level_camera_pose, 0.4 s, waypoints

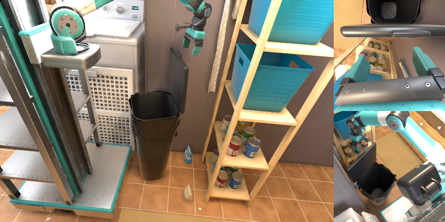R 142 315 985, -17 99 1, -41 -8 91, 94. Camera 1340, 3 59 80, 100 -6 0
R536579496483599501459492591094

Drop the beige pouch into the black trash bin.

R550587482491599506436490576091
